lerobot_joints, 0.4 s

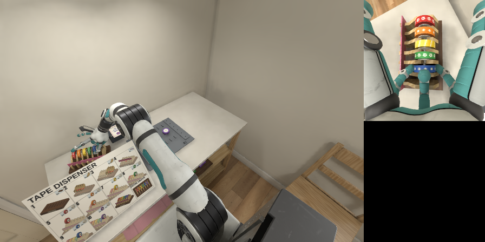R joints 0 60 65 47 56 53, 777 159 863, 14 60 -78, 21 -79 -57, 99, tips 0 -119 127, 112 -37 129, 19 28 148, 12 -17 93, -31 -9 147. Torso joints 647. Base. Camera 5 131 1599, 54 -50 -68, -67 -74 0
{"j1.pos": -0.5, "j2.pos": 59.6, "j3.pos": 65.0, "j4.pos": 47.2, "j5.pos": 55.5, "j6.pos": 53.0, "grip.pos": 63, "thumb_x.pos": 0.0, "thumb_y.pos": -118.5, "thumb_z.pos": 127.0, "index_x.pos": 112.0, "index_y.pos": -36.6, "index_z.pos": 129.2, "middle_x.pos": 19.3, "middle_y.pos": 27.8, "middle_z.pos": 147.8, "ring_x.pos": 12.1, "ring_y.pos": -16.7, "ring_z.pos": 93.1, "little_x.pos": -30.9, "little_y.pos": -8.5, "little_z.pos": 147.4, "t1.pos": 646.8, "forward.pos": 0.0, "left.pos": 0.0, "turn_left.pos": 0.0}

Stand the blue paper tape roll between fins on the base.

{"j1.pos": -0.5, "j2.pos": 60.0, "j3.pos": 64.7, "j4.pos": 47.2, "j5.pos": 55.5, "j6.pos": 52.9, "grip.pos": 53, "thumb_x.pos": 0.0, "thumb_y.pos": -117.7, "thumb_z.pos": 127.3, "index_x.pos": 111.9, "index_y.pos": -36.4, "index_z.pos": 128.5, "middle_x.pos": 13.1, "middle_y.pos": 22.0, "middle_z.pos": 145.5, "ring_x.pos": 12.3, "ring_y.pos": -16.5, "ring_z.pos": 93.4, "little_x.pos": -23.1, "little_y.pos": -4.1, "little_z.pos": 144.4, "t1.pos": 646.8, "forward.pos": 0.0, "left.pos": 0.0, "turn_left.pos": 0.0}
